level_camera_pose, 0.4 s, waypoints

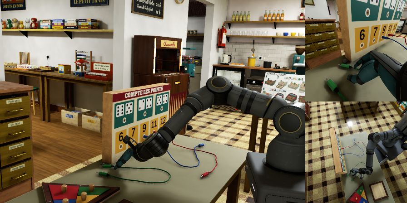R -111 432 959, -71 70 3, 5 1 100, 15, tips 13 20 104, 13 59 105, 5 36 62. Base. Camera 457, 1 19 98, 100 -4 0
R472608490429570503505501600015t500500500i500500500m500500500 B500500500

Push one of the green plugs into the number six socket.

R473606490430570491488501599015t500499500m500500499
